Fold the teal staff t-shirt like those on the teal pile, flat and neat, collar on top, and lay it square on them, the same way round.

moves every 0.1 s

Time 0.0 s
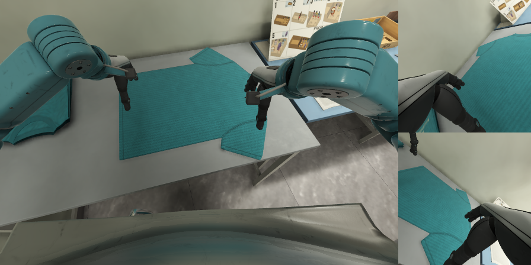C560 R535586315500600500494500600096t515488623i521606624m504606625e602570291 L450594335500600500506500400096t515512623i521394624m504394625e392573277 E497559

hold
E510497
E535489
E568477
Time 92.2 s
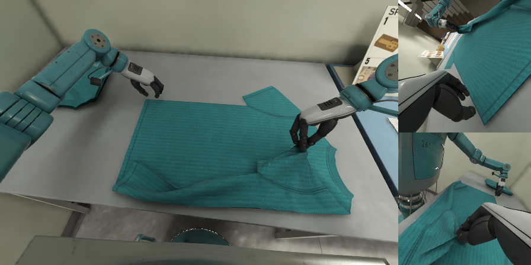C556 R571604304497594466402504521000t514540625i521546624m505550626e628559255 L454617367506598519401504511026t515474624i521433625m505433625e411569295 E503556

R501506503502500500500 L498496480498500501500t500496500i500505500m500505500
R501507504502500500500 L498496479498500501500t500496500i500505500m500505500
R501507504502500500500e500499501 L499495477497500501500t500496500i500505500m500505500
R500507504502500500500e500499501 L499496476497500501500t500496500i500505500m500505500e481499488
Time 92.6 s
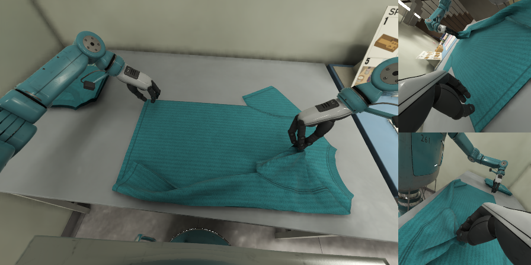C556 R571607305497595469402503521000t514540625i521546624m505550626e628559255 L453614357504599516401503511013t516468624i521440626m505440625e403571290 E503556

R500507504502500500500 L499497475497500501500t499496500i500506500m500505500
R500507503502500500500 L499497473497500501500t499495500i500506500m500505500
R501508503502500500500 L499497472497500502500t500495500i500506500m500505500
R501508503502500500500 L499498472497500502500t500495500i500505500m500505500
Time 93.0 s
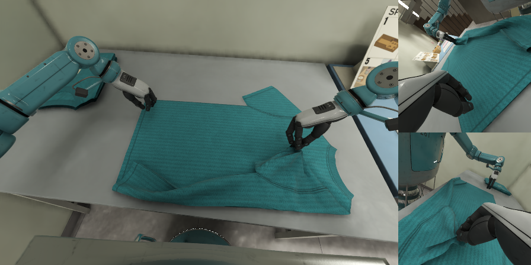C556 R571610307496596472402503521000t514540625i521546624m505550626e628560255 L453613345502599512401501510002t515463625i521446626m505446625e395571284 E503556

R500508503502500500500 L499499471497500501500t500495500
R500507503502500499500 L499499470497500501500m500501500
R500507503502500499500 L499499470497501500500t501490496i499508497m500504498
R501508503502500500500 L499501470497501499500t502482493i499513495m500506497
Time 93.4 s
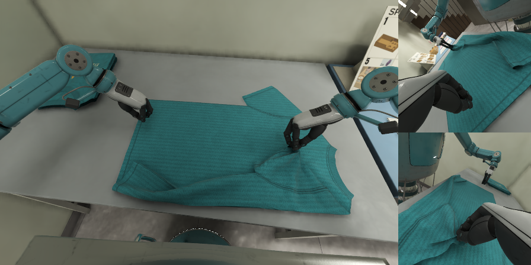C556 R571613308497597474402503521000t514540625i521546624m505550626e627561255 L453613333500600509401500511000t515459624i521449626m505450625e388571277 E503556

R500508502503500500500 L499502470497500499500t502481492i499514494m500506497
R500507502 L499502470497500499500t502486494i499510495m500504498
R500507502502500500500 L499502470t501498499i498502499m500499500
R500507502502500500500 L500503471498500498500t500499499i498500499
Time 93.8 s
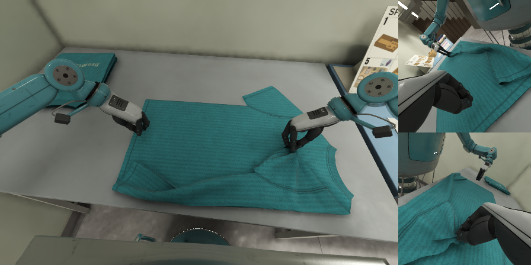C556 R571616309497597477402502521000t514540625i521546624m505550626e627562255 L452613320502600506401501511000t515457623i522450625m504451625e382570270 E503556

R501506502502500499500 L500504472497500498500t500499499
R501506501502500499500 L500504473i500502499m500501500
R500506501502500500500 L501504475498500499500e490492487
R500505501502500500500 L501504476498500499500
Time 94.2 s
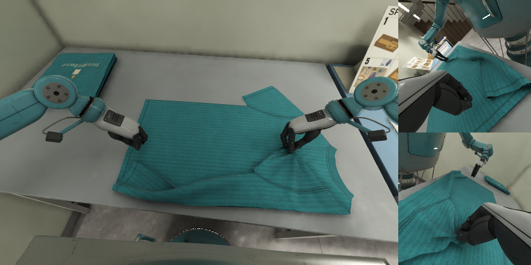C556 R572619310497598479402502521000t514540625i521546624m505550626e627563254 L453615310504600503401503511000t515458623i522449625m504450625e377568263 E503556

R500505501 L501504477498500499500
R500505501501500500500 L500505479498500499500
R500504501 L500504482
R500503500502500500500 L501503485
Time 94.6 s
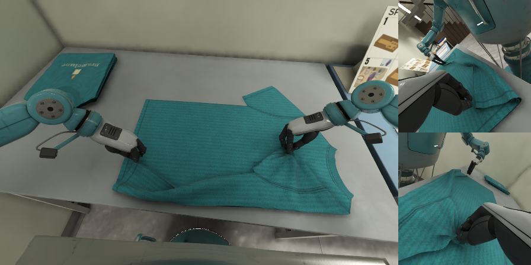C556 R572621311497598481402501521000t514540625i521546624m505550626e627564254 L453617299505600500401505510000t515459623i522449625m504451625e374566258 E503556

L500502491499500500500
L500501497
hold
Lt501497500
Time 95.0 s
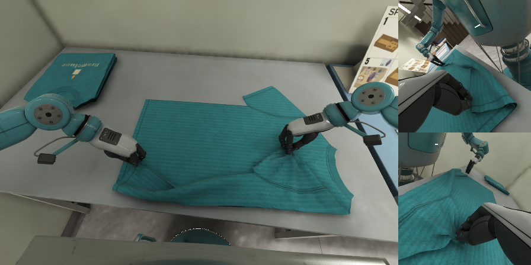C556 R572622311497598483402501521000t514540625i521546624m505550626e627564254 L453617297505600500401505510000t515459623i522449625m504451625e373566257 E503556

L500500500i499503500
L500502500t501496500i499504499
L500505499i499504499
L500506499
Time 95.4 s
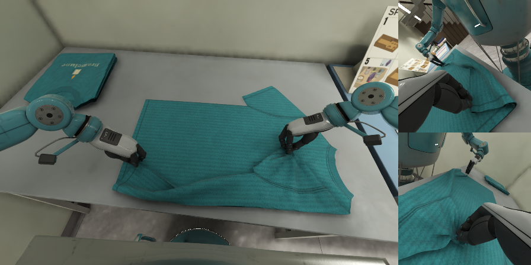C556 R572621311497598483402501521000t514540625i521546624m505550626e627564254 L453618297505600500401505510000t515458624i522449626m504451625e373566257 E503556

L501507498t500498499i500503499
L501507498i500502499
L500508498
L500508499i499503499
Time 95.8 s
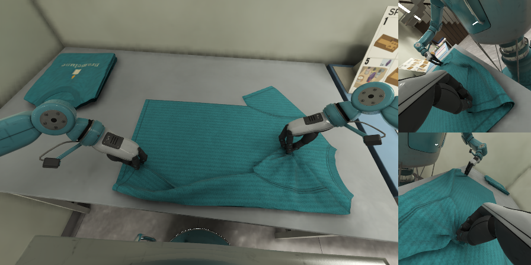C556 R572621311497598483402501521000t514540625i521546624m505550626e627564254 L453621296505600499401505510000t515458624i522449626m504451625e374567256 E503556

L500507498t501496499i499506498m500501500
L501506498t502483493i498515494m500506497
L500505499t504471486i497522489m501510495
L499503500t505467482i496525487m501511494
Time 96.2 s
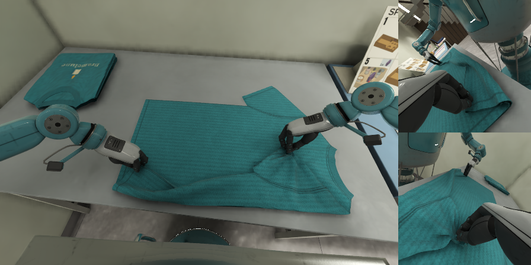C556 R572621311497598483402501521000t514540625i521546624m505550626e627564254 L453624296505600500401505510000t514456623i523452625m504452624e374568256 E503556

L498501501i495523487m501510494
L497500501
L496500501
L495500502
